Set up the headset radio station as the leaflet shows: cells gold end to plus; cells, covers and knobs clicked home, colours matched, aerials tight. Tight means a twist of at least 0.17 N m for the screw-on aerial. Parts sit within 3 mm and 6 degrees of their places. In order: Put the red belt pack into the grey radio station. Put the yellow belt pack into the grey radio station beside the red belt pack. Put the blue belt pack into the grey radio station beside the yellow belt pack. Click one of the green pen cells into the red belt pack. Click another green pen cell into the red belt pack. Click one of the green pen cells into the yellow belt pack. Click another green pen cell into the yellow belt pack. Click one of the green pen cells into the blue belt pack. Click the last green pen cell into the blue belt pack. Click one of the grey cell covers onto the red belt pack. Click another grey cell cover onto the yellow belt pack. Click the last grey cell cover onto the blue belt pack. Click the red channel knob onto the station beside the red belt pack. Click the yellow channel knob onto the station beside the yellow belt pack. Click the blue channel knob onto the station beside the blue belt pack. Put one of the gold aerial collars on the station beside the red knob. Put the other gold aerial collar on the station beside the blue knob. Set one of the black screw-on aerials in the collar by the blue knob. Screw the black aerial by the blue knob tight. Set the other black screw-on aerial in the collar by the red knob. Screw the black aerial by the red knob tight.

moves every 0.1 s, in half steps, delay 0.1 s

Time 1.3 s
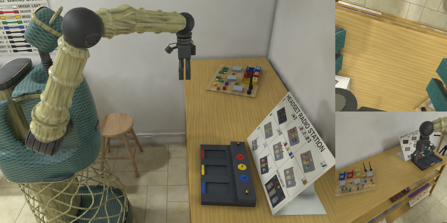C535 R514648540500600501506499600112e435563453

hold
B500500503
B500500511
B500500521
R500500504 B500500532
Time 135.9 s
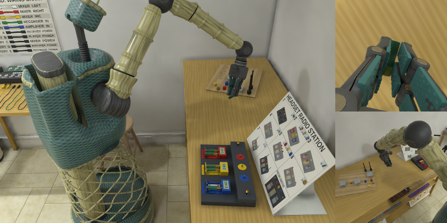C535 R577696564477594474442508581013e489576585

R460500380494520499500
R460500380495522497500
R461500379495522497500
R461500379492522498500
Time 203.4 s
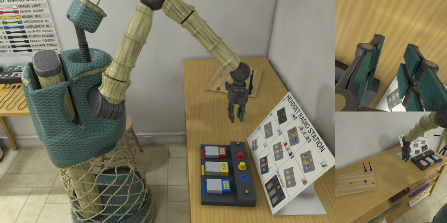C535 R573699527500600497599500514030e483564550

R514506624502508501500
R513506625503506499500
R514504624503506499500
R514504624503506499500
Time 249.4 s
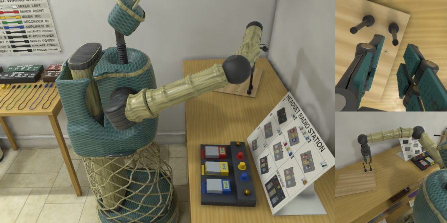C535 R609684611500600500461500408030e562627501

hold
hold
hold
R500508500
R503520499500502500500
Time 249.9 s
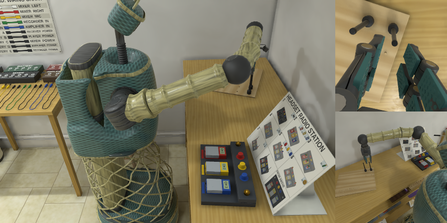C535 R609684611500600500461500408030e562627501

R504536498e507520495
R503548499e510528494
R500554500e509526496
R499552502e508524498
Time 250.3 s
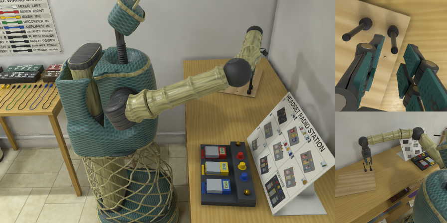C535 R610693610500600500460500408030e564632500

R499552502e509528496
R500552500
R500548500
R498540499
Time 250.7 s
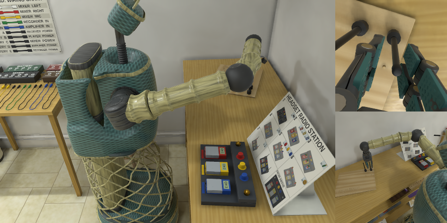C535 R610704611500600500460500408030e566637500

R498528499
R500516500
R500508500
hold
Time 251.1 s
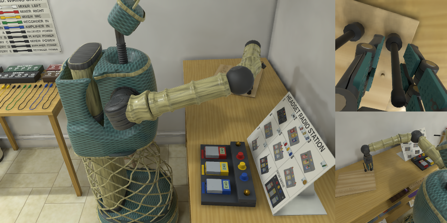C535 R610709611500600500460500408030e566639500

hold
R500498500500500500470
hold
hold
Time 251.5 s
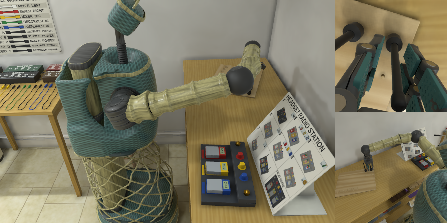C535 R610710611500600500460500408025e566638500

hold
hold
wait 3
R500486500
R498470499e498492496
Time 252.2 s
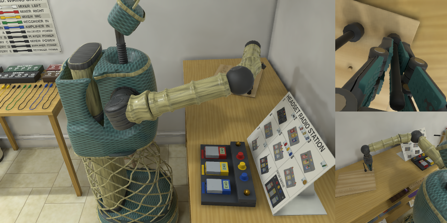C535 R610709611500600500460500408008e566638500

R497452489e494484487
R493444473e490474473
R484446444e485470443
R475456414500498500500e481474413
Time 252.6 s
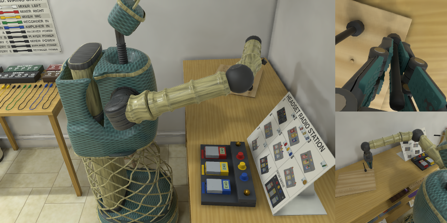C535 R609699606501600500460500408008e564633493

R471470393501494503500e476482394
R468480383501492503500e470488384
R468486380499492502500e464492382
R466488379499492502500e460496385
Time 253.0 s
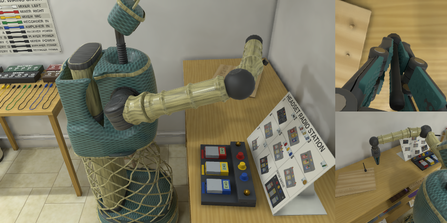C535 R603693583501600501464501407008e558630468

R466490379499492502500e456502387
R467492377499492502500e449504388
R467492377498492503500e445506392
R466490379496492502500e440508396
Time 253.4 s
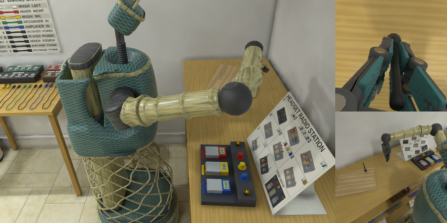C535 R596691557501600501469501405008e547630443

R466490379497492501500e434510398
R466490379499492502500e429514399
R467490377499490502500e425518402
R467492377499490502500e419518407
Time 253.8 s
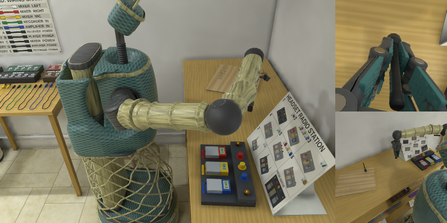C535 R589689531501600500475500403008e532633421

R466492379499492502500e416522413
R466490379497492501500e413526418
R466490379497492501500e412526424
R466490379499492502500e407528428
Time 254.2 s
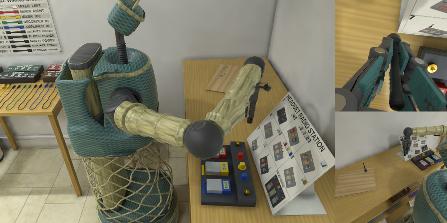C535 R582687504501600500481500402008e513639402

R468490380499492502500e406528434
R467492377497492501500e406536439
R467490377497492501500e406534446
R466490379499492502500e406538451
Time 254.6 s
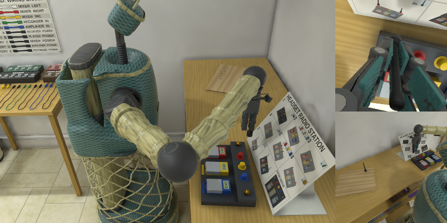C535 R575685478501600500487500401008e492646389

R467490377499490502500
R467492377497490501500
R469492378497492501500
R468492383497492501500
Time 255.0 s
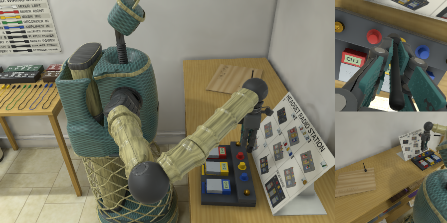C535 R568683451501600500494500400008e472654380

R468500383497494501500
R469510390497496501500
R475524407499496502500
R482536432
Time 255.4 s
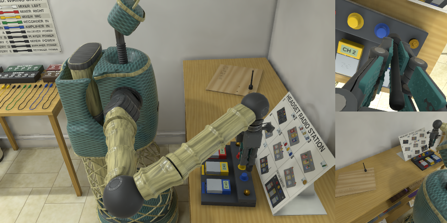C535 R561684427500600500498500400008e457661376

R489542459
R495536481
R499522495498500499500
hold
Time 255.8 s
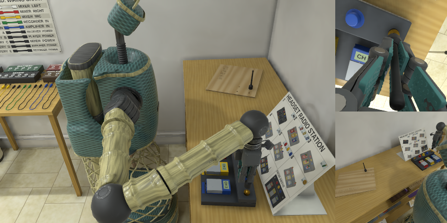C535 R559692419500600500499500400008e452665375

hold
hold
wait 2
R498498503
hold
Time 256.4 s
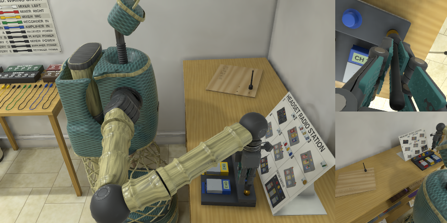C535 R559693419500600499499499400008e452665375

hold
hold
R503508502
R507516504
R505518503
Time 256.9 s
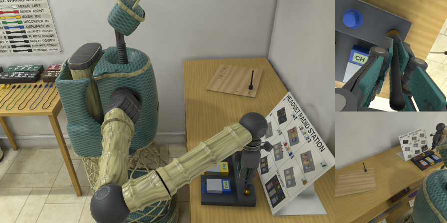C535 R560694419500600499499499400008e452665375

R502514501500498500500
R499512502
R501512503
hold
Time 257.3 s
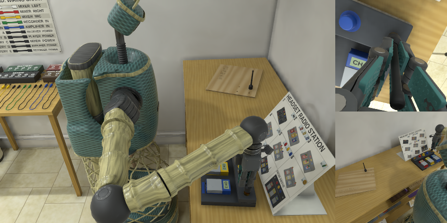C535 R560697419500600499499499400008e452666375

hold
R500502507500542500500
R503502511500584500500e507504500
R505502512502598501500
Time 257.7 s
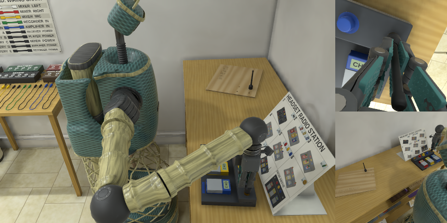C535 R560697420500600499479499402008e453666375

R506502513503598499500
R507502511501600498500
R510502510500600500500
R511502509500600500500
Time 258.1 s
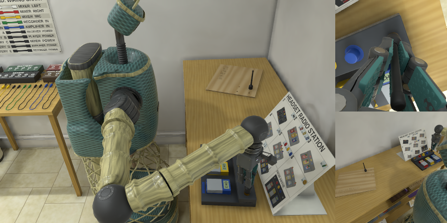C535 R562698422500600500418499442008e455665376

R512502507501602498500
R513502505501602498500
R513502501503604499500e511502502
R514502499503604499500
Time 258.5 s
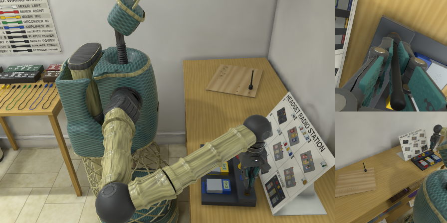C535 R564698422499600500401499514008e457664376

R513502498501604498500
R512502495499604497500
R511502493500604500500
R509502492500604500500
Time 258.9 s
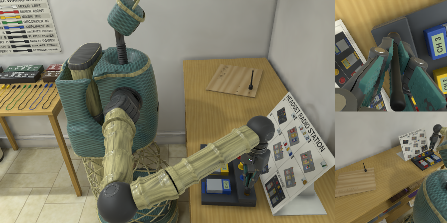C535 R566698421500600501440499580008e457663376

R506502490499604497500
R503502490499604497500e494506499
R502502489501604498500e498512499
R499502490500604500500e494506499
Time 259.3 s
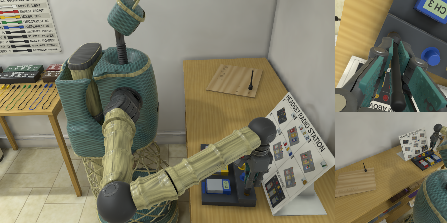C535 R567698419500600501512499599008e457664376

R497502489500606500500e489502498
R495502493498604499500e489502498
R492502493498606499500e489504498
R491502495500606500500e489506498
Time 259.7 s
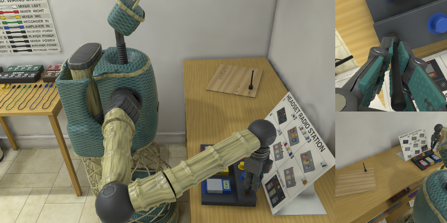C535 R565698417501600500578499562008e455665376

R490502497500604500500
R489502498500604500500
R490502501500602500500
R489502503500600500500
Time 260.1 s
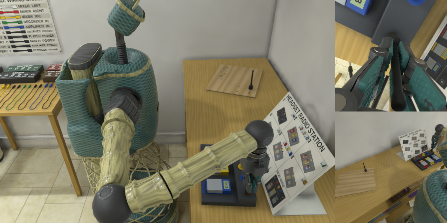C535 R563698416501600500599499490008e453666375

R490502506500602500500
R492502507500596500500
R494502506500562500500
R498502503500524500500
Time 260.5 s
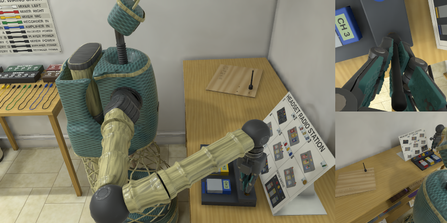C535 R561698417501600499570499428008e451666375

hold
hold
R504502498500460500513
R507502495499420502500
